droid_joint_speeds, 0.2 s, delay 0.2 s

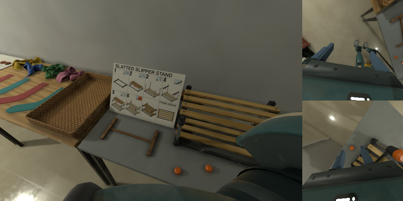R joints 60 127 -93 92 -78 68 -41, 66 -686 1000, -13 -3 -99, -5 100 -3, 46. L joints 117 68 -103 112 -76 98 -136, 399 318 1144, 0 0 -100, 0 -100 0, 110. Torso joints 473. Base. Camera 105 -36 1407, 67 -32 -67, -43 -90 0

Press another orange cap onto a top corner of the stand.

[0.22, -0.47, -0.56, -0.50, 0.37, -0.42, 0.11, 0.58, 0.00, 0.00, 0.00, 0.00, 0.00, 0.00, 0.00, 0.00, 0.000, 0.000, 0.000, 0.00]
